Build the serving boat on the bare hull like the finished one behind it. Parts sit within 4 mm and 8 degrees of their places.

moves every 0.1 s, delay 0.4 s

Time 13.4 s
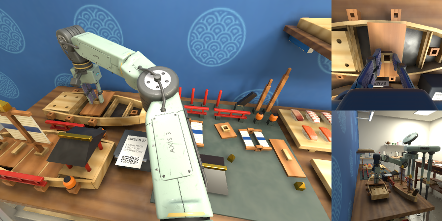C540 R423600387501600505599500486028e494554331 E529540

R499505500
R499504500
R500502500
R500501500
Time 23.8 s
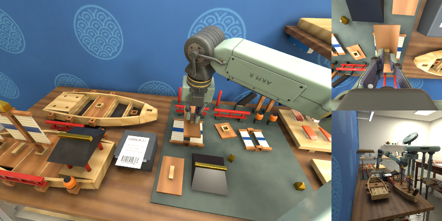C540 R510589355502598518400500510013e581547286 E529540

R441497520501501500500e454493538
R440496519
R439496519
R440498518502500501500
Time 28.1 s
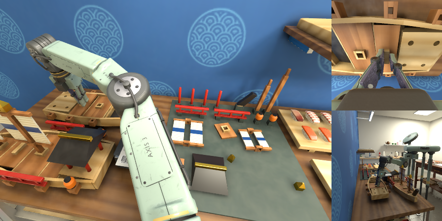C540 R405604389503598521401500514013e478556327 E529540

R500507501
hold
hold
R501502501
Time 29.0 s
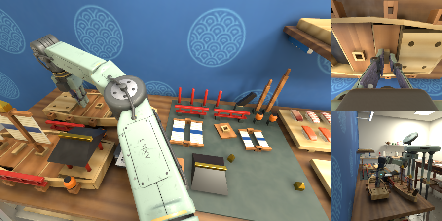C540 R405605389503598517401500514013e476558327 E529540

hold
hold
hold
R499500499503499503500
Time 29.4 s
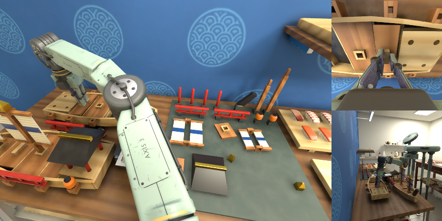C540 R405604389503599517401500514013e476557326 E529540

R499501498507499506500
R500501498505499505500
R500501499
R499502500499500501500
R500504500
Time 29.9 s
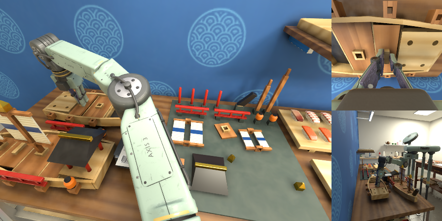C540 R404604389499598522401496513013e482556328 E529540

R501505501497500500500
R500506501495500500500
hold
hold
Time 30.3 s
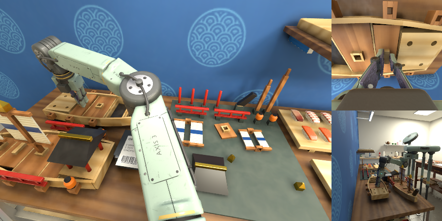C540 R404605389496597523401493513013e484557329 E529540

R500501500500500501511
hold
R500501501500500500500
R501501501
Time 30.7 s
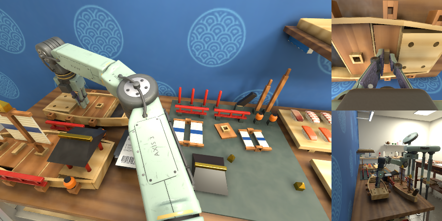C540 R404607389496598518401494513013e482558329 E529540

R501500500
R501494499
R502486498500500500506
R506479494
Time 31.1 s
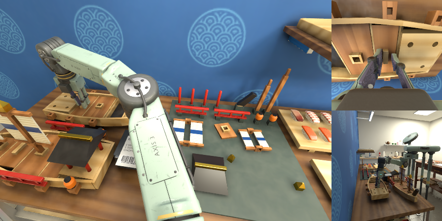C540 R404607389496598518401493513024e482558329 E529540

R512478489
R523481481
R535485473
R546491467e563488501
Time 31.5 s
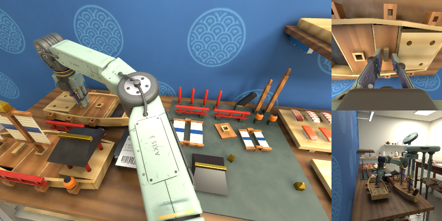C540 R406601387496598518401493513030e484555329 E529540

R550495464e564491497
R552496462497500499500
R551496461495500499500
R551495461494500498500
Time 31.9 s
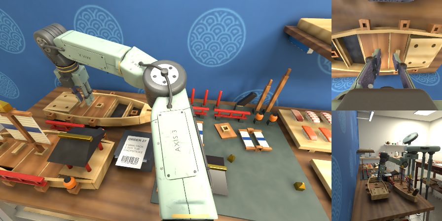C540 R422595375495598519401493513030e504549330 E529540

R552494461493500498500
R553494461492500498500
R552496462492500498500e546503480
R553498463492500498500e546507478
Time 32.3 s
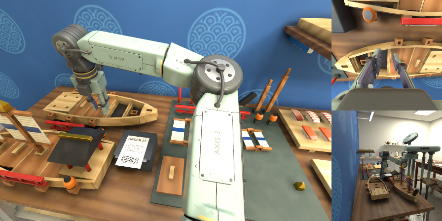C540 R442593361496599515401494513030e530545325 E529540

R554499464493500498500
R554500464494500499500
R553503464496500499500
R551507464e545516462
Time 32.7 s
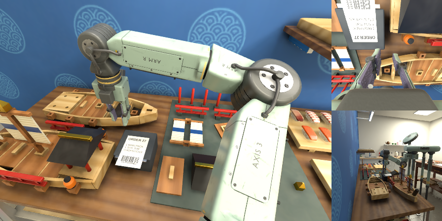C540 R465591345499600506401498514030e551545316 E529540

R548512464
R540519466
R530526471
R519530479
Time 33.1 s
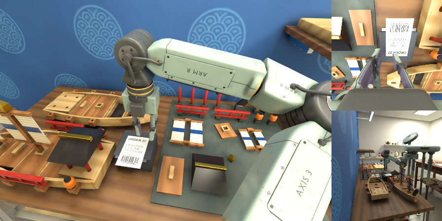C540 R488592330500600501401499514030e572550301 E529540

R510530486
R505525493
R501518497e503512500
R500510499
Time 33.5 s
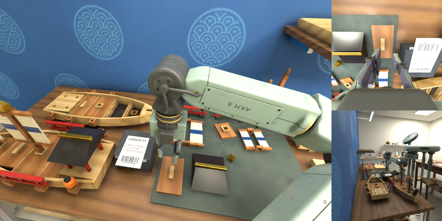C540 R501602318500600501401499514030e585559287 E529540

hold
hold
hold
hold
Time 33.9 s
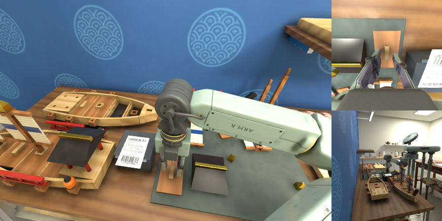C540 R503611316500600500401500514030e587564285 E529540

R500504499
R500508499
R500511500499501500500
R500513500
R500511500
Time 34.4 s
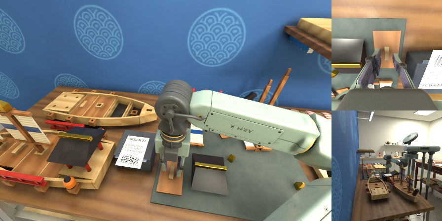C540 R503611315500600500401500514030e587564286 E529540

R500506500
hold
hold
R500500500501500500470
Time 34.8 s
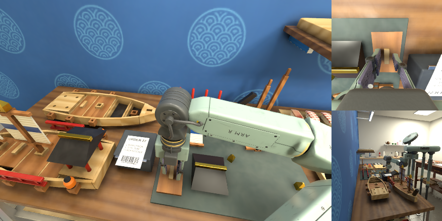C540 R503616315500600499401500515030e587566286 E529540

hold
R500500500500500500500
hold
hold
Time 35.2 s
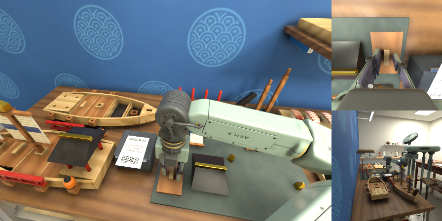C540 R503617315500600500401500515030e587566286 E529540

hold
hold
hold
hold
